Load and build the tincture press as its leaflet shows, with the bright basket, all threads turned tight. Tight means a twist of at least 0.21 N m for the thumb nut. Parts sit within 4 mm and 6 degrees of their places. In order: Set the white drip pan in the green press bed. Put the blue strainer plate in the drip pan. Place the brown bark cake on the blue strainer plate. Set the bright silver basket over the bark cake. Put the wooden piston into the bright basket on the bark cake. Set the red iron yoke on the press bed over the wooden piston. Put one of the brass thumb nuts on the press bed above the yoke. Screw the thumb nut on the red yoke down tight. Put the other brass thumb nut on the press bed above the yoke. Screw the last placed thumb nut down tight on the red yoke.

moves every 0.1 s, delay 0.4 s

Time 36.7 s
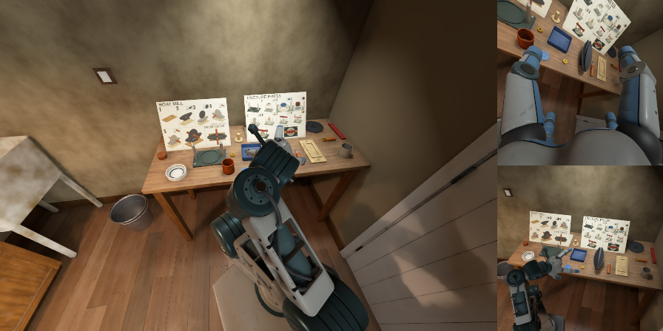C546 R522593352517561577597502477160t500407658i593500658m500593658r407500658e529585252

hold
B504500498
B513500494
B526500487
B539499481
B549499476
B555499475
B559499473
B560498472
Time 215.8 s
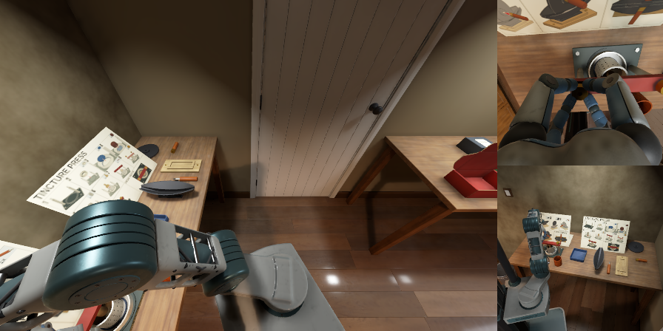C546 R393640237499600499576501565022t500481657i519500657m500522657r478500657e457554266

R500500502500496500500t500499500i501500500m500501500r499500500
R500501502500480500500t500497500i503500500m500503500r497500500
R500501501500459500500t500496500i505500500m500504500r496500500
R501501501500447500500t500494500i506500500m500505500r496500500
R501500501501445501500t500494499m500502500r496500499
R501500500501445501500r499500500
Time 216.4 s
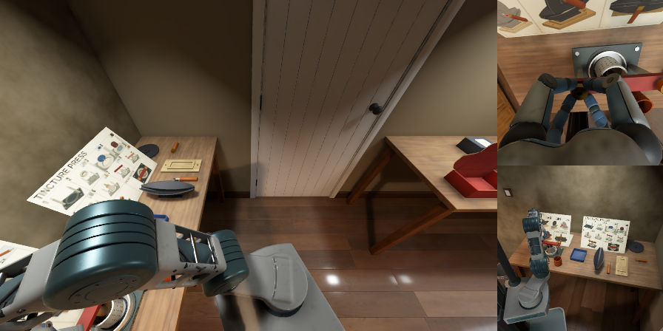C546 R393640237499600499573501568026t500479658i521500657m500524657r476500658e457554266

R501500499500445501500t500499500r501500500
R500500500500445500500
R500499500501446500500
R500500500501446500500t500501500
R501500500500445500500
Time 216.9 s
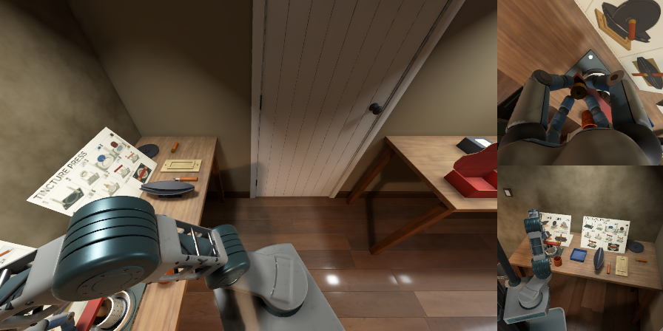C546 R393640237499600499487501599037t500471657i527500657m500527657r471500657e456555268

R500500501500445501500
R500500500500445501500
R501500499501445500500
R501500500501446500500
R500500501500446501500
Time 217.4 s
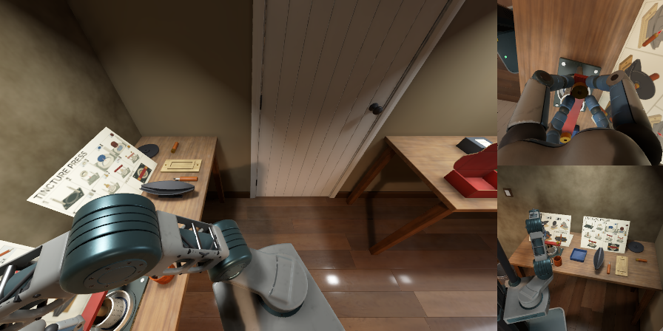C546 R393640237499600499409500542036t500473657i527500657m500527657r472500657e456556270

R500500500500445501500
R500500500501445500500
R500500499501445500500
R500500500501446501500
R500500501500446501500
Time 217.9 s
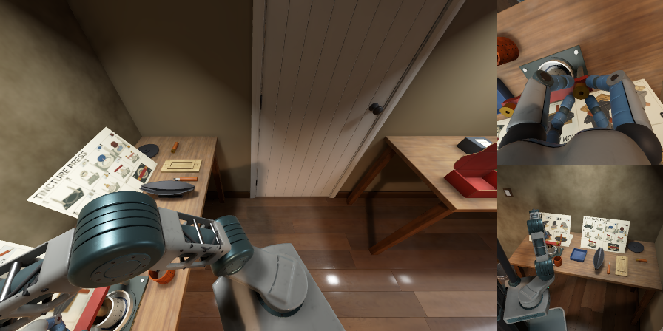C546 R393640237499600499416498446036t500473657i527500657m500527657r472500657e455557272

R500500500500445500500
R500500500501445500500
R501500500501446501500
R501500500500446501500
R500500500500445501500
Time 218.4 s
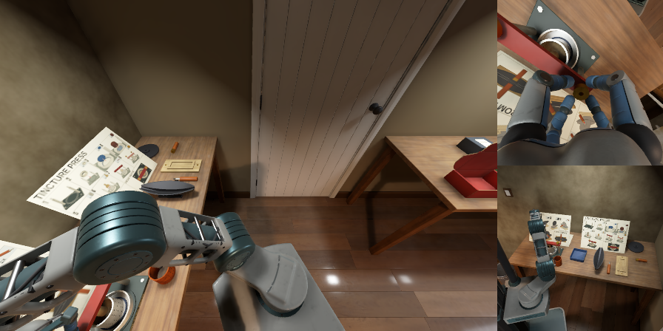C546 R393640237499600499501499400036t500473657i527500657m500527657r472500657e455558273

R500500500501445501500
R500500500501445501500
R500500500501447500500
R500500500500464500500
R500500500500485500500
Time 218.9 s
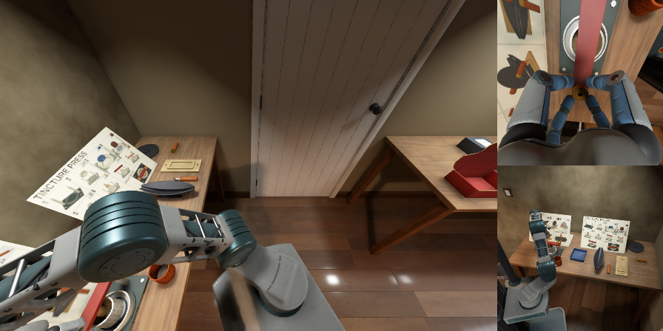C546 R394641237499600499585500448036t500473657i527500657m500527657r472500657e455560274

hold
hold
Rt500503500i497500500m500497500r503500500
R501499501500502500500t500504500i496500500m500495500r505500500
R501499500500503500500t500504500
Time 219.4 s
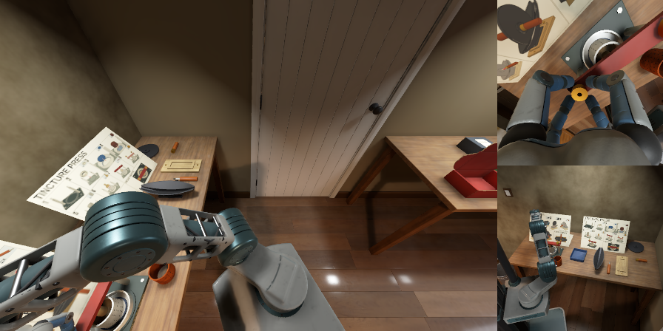C546 R393641237499600499600501509036t500473657i527500657m500527657r473500657e454560274

R500500500500507500500t500504500i496500500m500495500r502500500
R500500500500524500500t500504500i496500500m500499500r499500500
R500500501499543500500t500500501i496500501r499500500
R500500500499552500500t500499500i496500500m500500499
R500500500500554500500i495500500
R500500499500554499500t500504499i495500498m500494498r506500498
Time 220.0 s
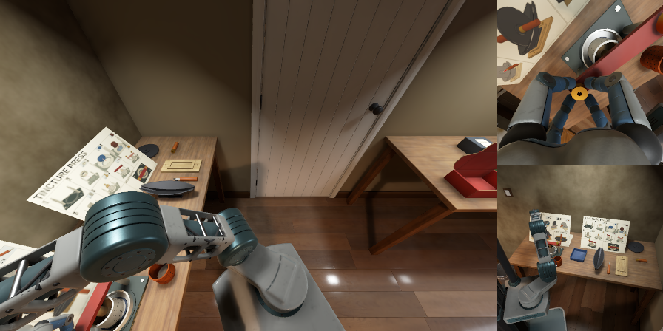C546 R394640237499600499600501503027t500477657i523500657m500523658r476500658e455560274

R500500499499555499500t500512495i483500491m500482492r517500492
R499500499499555500500t500518491i474500484m500472485r527500485
R499500500499554500500t500519489i470500481m500470482r530500483
R498499500499554500500t500518490
R498499500499554500500r528500484
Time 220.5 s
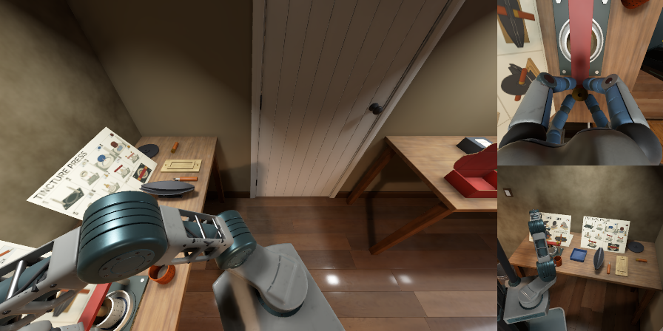C546 R394641237499600499565500424027t500478657i520500658m500524658r475500658e455559273

R498499500500555500500i471500482m500470483
R498499500500555500500
R497499501499555500500e499501501
R497499501499554500500
R497499502499555500500
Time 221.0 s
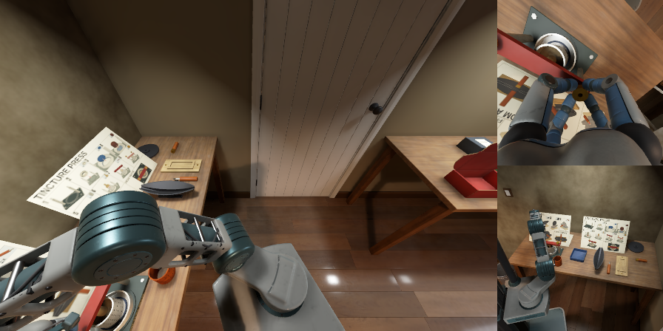C546 R394641237499600499471499404022t500481656i519500657m500522657r477500657e455558272

R497499502499555500500
R498499502499555500500
R498499503500555500500
R498499503500555499500
R499498503499555499500
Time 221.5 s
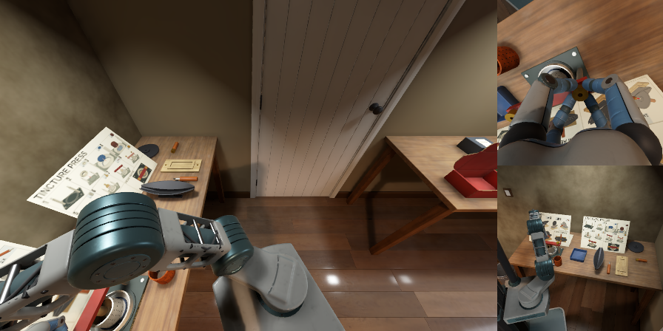C546 R394641237499600499404499473022t500481656i519500657m500522657r477500657e455557272

R499498504499555500500
R500498504500555500500
R500498503500555500500
R500498503499555499500
R501498503499554499500
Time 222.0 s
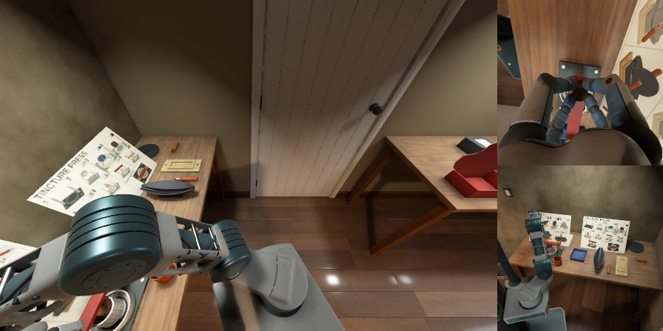C546 R394641236499600499425500566022t500481656i519500657m500522657r477500657e456556270

R501498503500554500500
R501498503500555500500
R502498503499551500500m501471483
R502498502499532500500m501471482
R502499502500512500500m501471482
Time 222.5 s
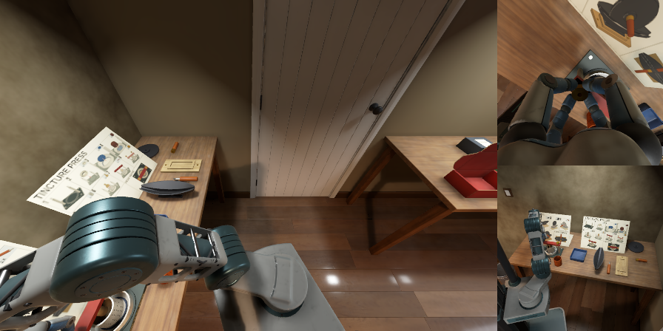C546 R393641236499600499515501599022t500480656i519500657m500521657r477500657e456555268

Ri472500482m501471482
Rm501471483
R501499500500500500500m502471483
Rm502471483
Rm502471483
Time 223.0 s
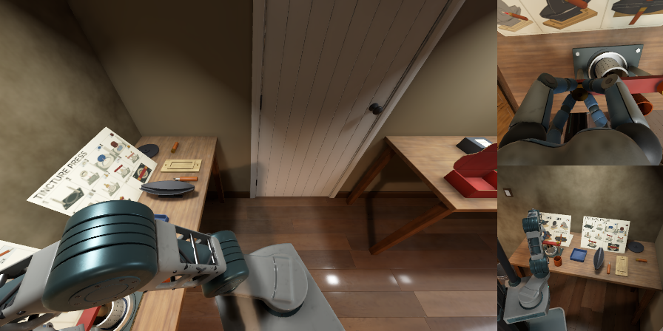C546 R393641237498600499575502567022t500480656i518500657m500521657r477500657e457554266

Rm502471483
R500500500500500500500m502471483
Rm502471483r527500485
Rm502471483
Rm502471483
Rt500517491i473500483m502472483
R501499500499499500500t500508496i486500493m501486493r513500494
